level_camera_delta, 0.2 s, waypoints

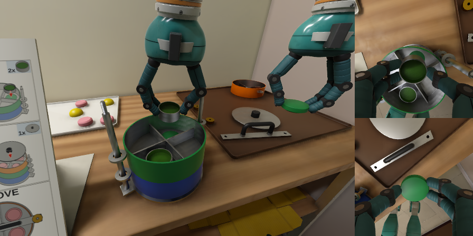R 244 118 273, 0 100 0, 94 -1 -35, 38, tips 0 -28 145, 12 27 146, -12 27 146. L -14 122 258, -10 98 15, 99 10 -1, 37, tips 0 27 145, 12 -27 147, -12 -26 147. Base. Head 30 30. Camera 260, 0 50 87, 100 0 0

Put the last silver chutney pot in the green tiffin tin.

R500499500500500500485t500508498i500493499m500494499 L500501499500500500485t500490497i500508498m500508498 B500500500
